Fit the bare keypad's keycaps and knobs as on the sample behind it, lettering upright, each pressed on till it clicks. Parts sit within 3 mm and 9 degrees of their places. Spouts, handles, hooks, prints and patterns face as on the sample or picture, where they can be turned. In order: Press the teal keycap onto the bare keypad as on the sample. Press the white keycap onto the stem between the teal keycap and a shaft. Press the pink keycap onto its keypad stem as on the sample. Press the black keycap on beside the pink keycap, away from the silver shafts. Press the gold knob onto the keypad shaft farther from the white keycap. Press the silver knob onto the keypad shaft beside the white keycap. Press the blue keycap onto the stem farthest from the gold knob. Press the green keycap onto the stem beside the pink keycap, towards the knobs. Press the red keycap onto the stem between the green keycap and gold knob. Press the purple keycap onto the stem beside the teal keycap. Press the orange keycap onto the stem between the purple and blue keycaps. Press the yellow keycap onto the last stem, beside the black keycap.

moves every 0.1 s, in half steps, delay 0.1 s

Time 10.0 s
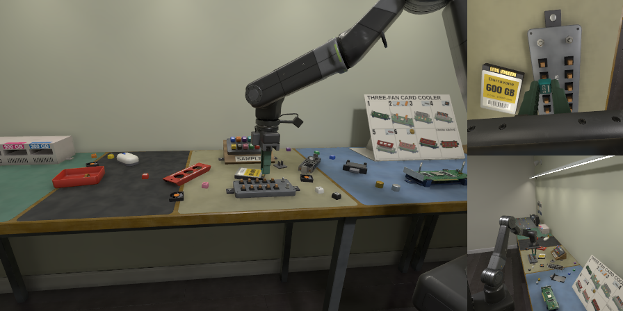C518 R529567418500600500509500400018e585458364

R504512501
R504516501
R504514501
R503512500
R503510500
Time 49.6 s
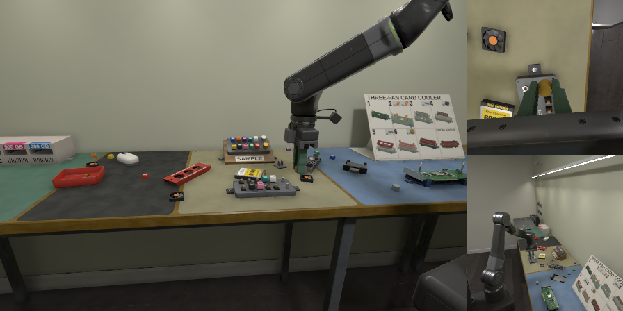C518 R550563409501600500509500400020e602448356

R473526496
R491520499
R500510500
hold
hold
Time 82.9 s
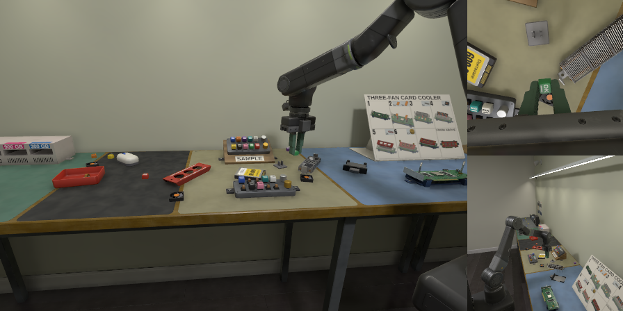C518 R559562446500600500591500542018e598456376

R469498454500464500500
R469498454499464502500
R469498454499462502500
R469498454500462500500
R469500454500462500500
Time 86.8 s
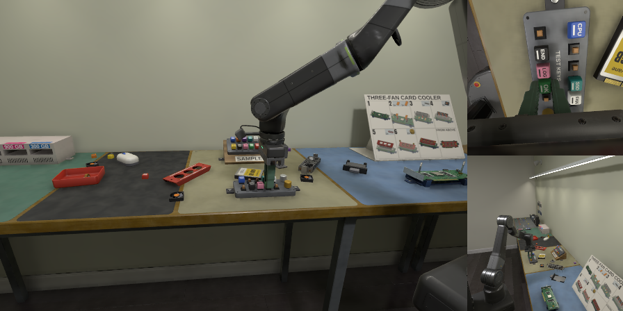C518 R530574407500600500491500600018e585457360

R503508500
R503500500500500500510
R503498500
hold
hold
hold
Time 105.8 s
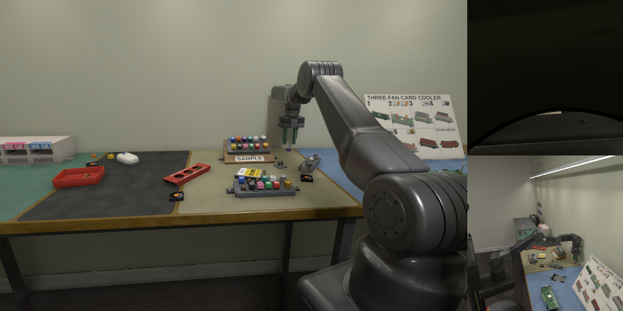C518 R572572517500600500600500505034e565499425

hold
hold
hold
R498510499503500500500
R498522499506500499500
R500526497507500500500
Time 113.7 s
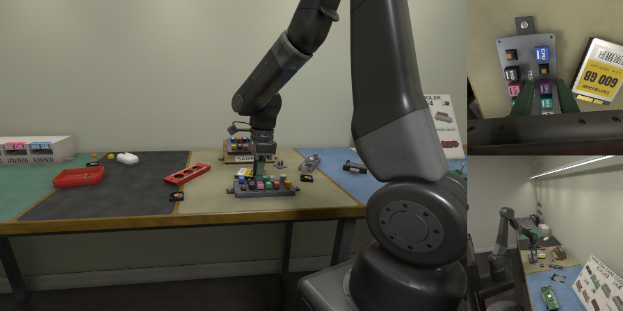C518 R523574417495600499491501600034e550446361

R501434498501500496500
R503428500502500494500
R503432500501500496500
R503444500501500496500
R500468500
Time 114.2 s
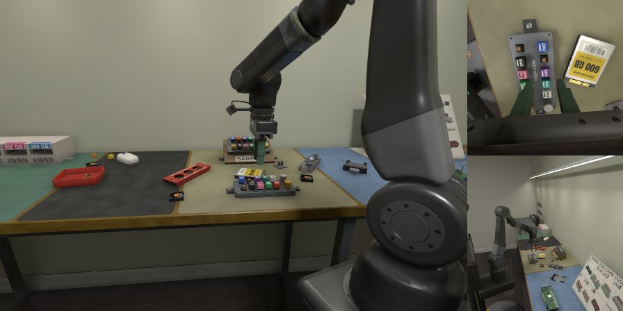C518 R524557417499600500491500600034e557442351

R500490500
hold
R501500498
hold
hold
B500501500
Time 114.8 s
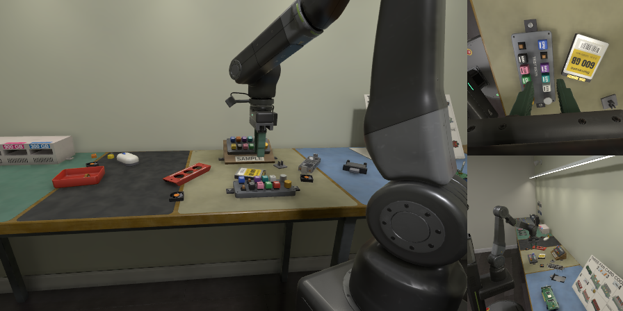C518 R524553418500600500491500600034e558442349

B502506500
B504513500
B506520500
B507527500
B509533500
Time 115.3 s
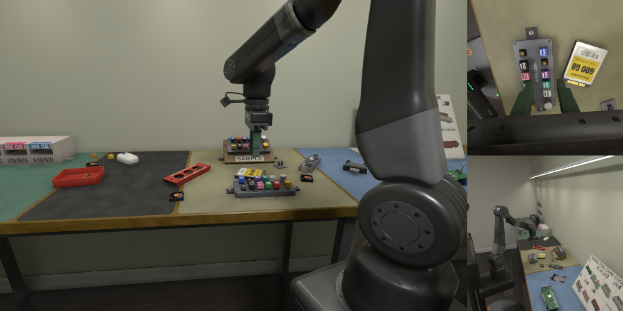C518 R519553417500600500491500600034e553442349

B511539500
B513544499
B514549499
B515553500
B516557500
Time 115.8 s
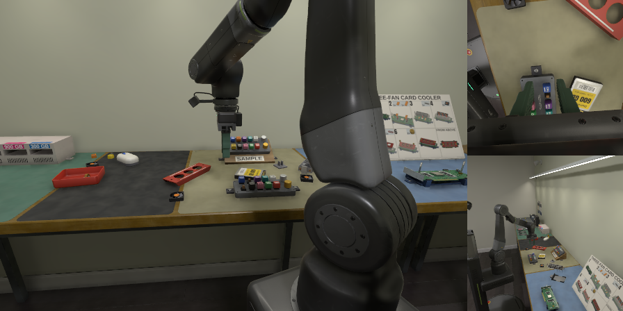C518 R493553415500600500491500600034e524442346

B517561499
B518564499
B518566500
B519568500
B519569499
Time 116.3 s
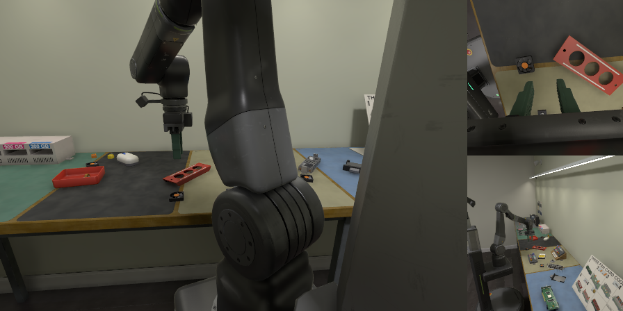C518 R461553412500600500491500600034e495442343

B520568499
B519568500
B519567500
B518565499
B518562499
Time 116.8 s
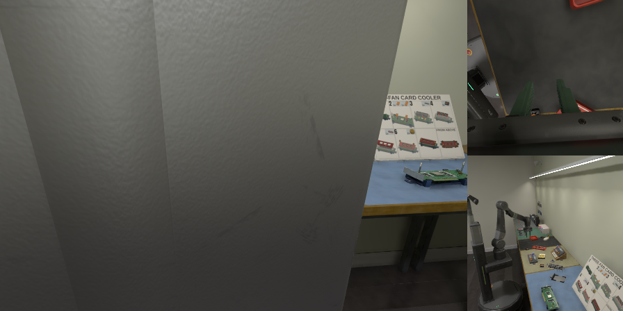C518 R418553408500600500491500600034e449442339

B517559500
B516555500
B514551500
B513546500
B511541500
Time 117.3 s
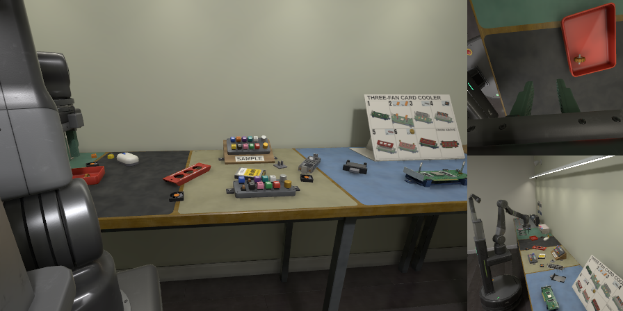C518 R389553405500600500491500600034e423442337

B510535499
B508529499
B506523500
B505517500
B503510500
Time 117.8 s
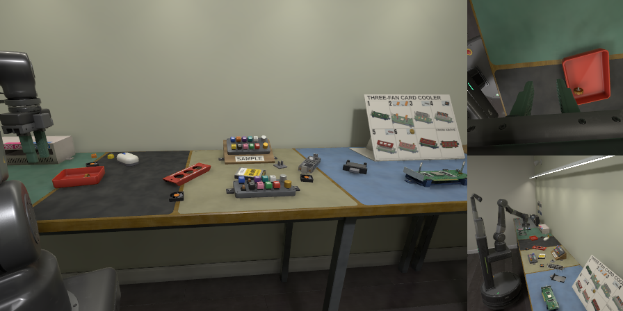C518 R370553404500600500492500600034e404442335

hold
hold
hold
hold
hold
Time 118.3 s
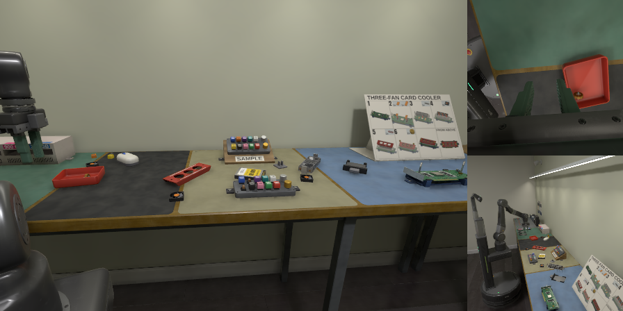C518 R368553403500600500492500600034e402442335

R498500513500510500500
R495502531500520500500
R491506557500526500500
R490508581500530500500
R487510598500532500500
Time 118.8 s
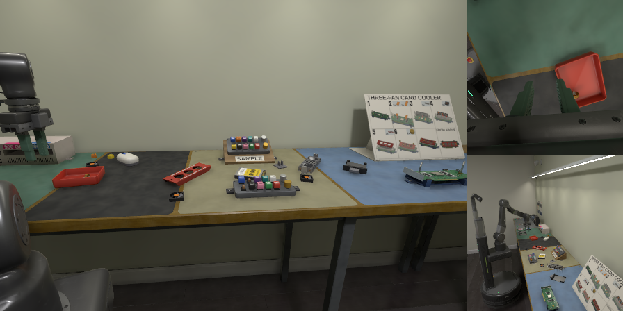C518 R366554410500600500504500600034e398443340

R485510604500534500500
R485510604502534501500
R485510604502532501500
R485510604502532501500
R484510606500532500500
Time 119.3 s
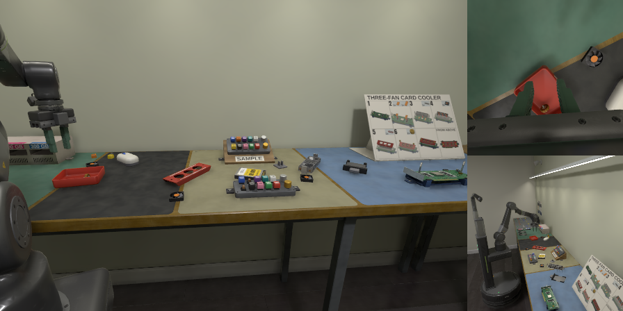C518 R362557439500600500535500594034e389454362

R485508604501534498500
R485510604503534500500
R485510604502532501500
R485514604502532501500
R485522597502532501500
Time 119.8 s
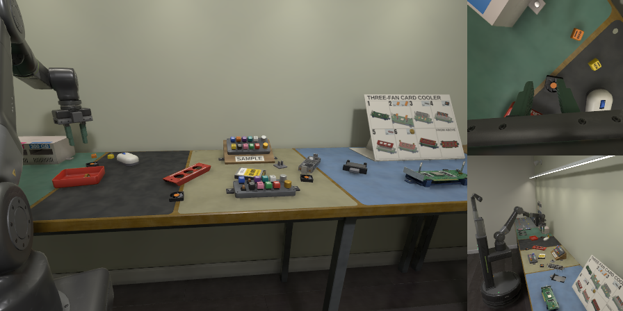C518 R358560468500600499563500578034e382472384

R487530584502532501500
R492538560502532501500
R495542538502532501500
R497532518500524500500
R498520506501514498500
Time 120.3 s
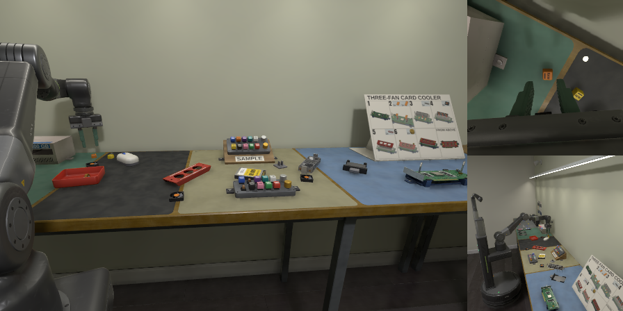C518 R355569489500600500584500555034e378494400

R500508500503506500500
R501502498502502501500
R501498498
hold
hold
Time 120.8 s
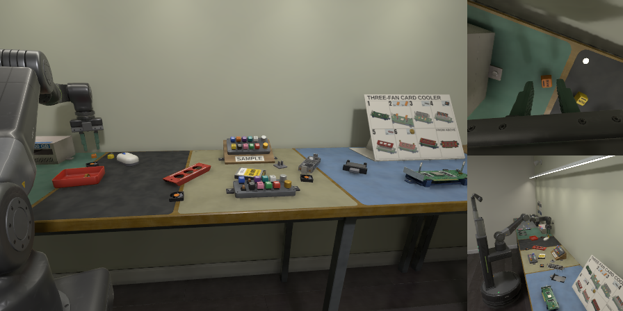C518 R354572490500600500587500549034e378496401

hold
hold
R501498496
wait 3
R504508498
R506520495
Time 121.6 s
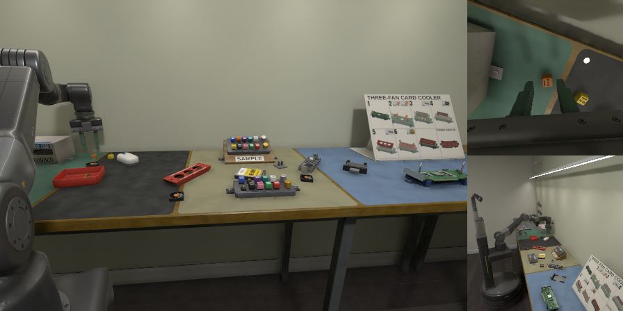C518 R354572489500600500587500549034e378496401

R506526495
R506526495
R505520496
R502512497
R500506497
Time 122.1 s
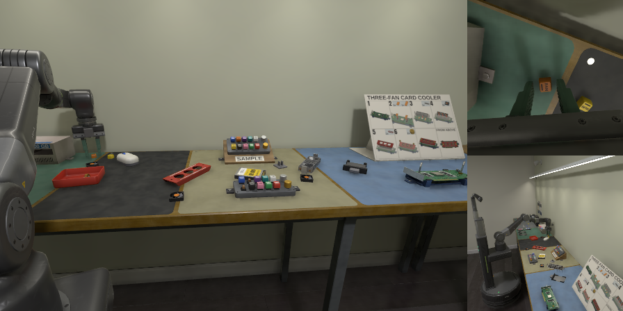C518 R356579488500600500587500549034e378496401

hold
R501498498
R501498498500500500478
hold
R501498498
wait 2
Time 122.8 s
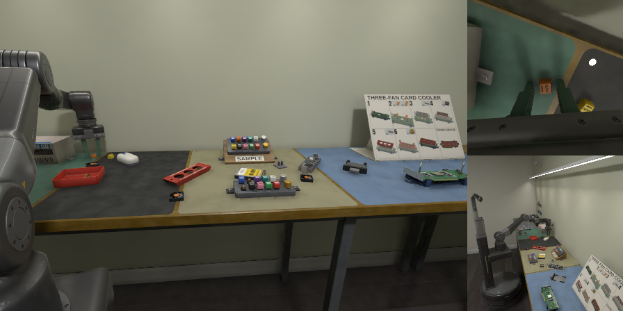C518 R355580488500600500587500549023e378496401

hold
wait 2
R501484498
R501466498
R509440494500496500500
R522424489500490500500
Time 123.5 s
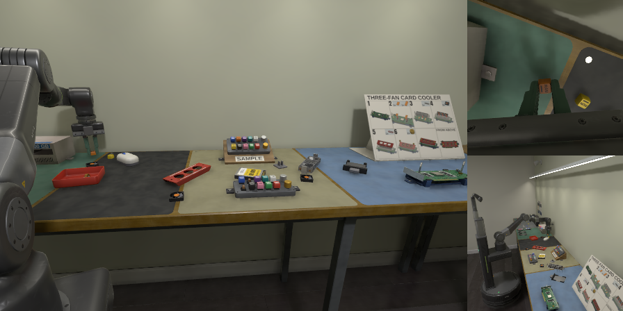C518 R356575488500600500587500549018e378495401

R552432475500486500500
R580452463500482500500
R594474456500482500500
R598490454498482499500
R601498454498482499500
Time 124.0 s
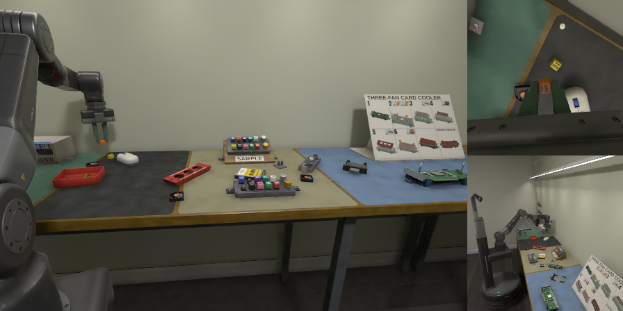C518 R374562480500600500579500562018e388478393

R601500454500482500500
R599498453500480500500
R598498454500480500500
R600498455500482497500
R600498455500482497500
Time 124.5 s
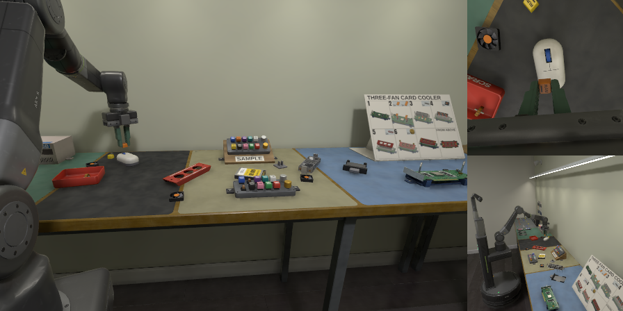C518 R402562468499600500566500575018e402465384

R598498454500482500500
R598498454500482500500
R598498454500482500500
R598498454500480500500
R599498453500480497500
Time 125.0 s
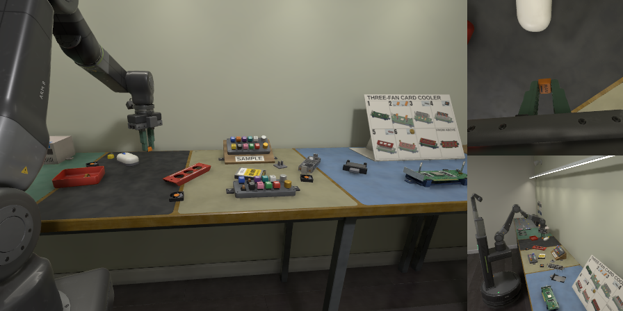C518 R429562456499600500552500586018e415458376

R599498453500482497500
R598498454500482500500
R598498454500482500500
R598498454500482497500
R598498454500482497500
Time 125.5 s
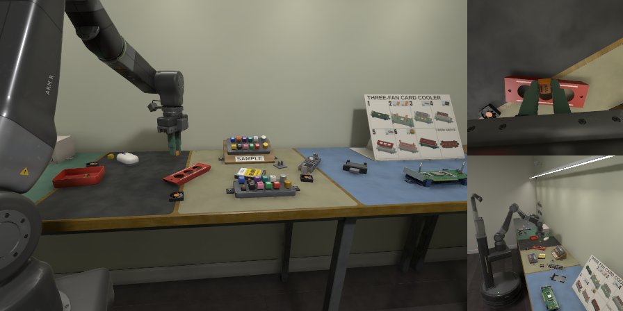C518 R457562443499600500535500594018e427454370

R598498454500482500500
R598498454500482500500
R598498454501480498500
R598498454501480498500
R598498454498482499500
